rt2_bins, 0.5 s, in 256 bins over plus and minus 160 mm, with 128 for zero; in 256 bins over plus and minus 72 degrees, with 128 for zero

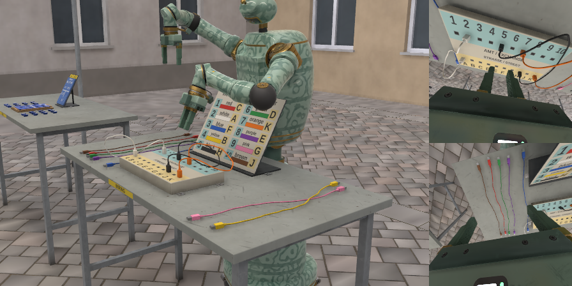R 418 -187 1233, 0 0 -100, -35 94 0, 110. L 463 242 1025, 41 10 -91, -33 94 -5, 27. Base. Camera 850 1951 1395, -28 -93 -24, -96 29 -1

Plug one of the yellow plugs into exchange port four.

0 128 128 128 128 128 128 0 48 204 127 118 160 126 192 128 128 128
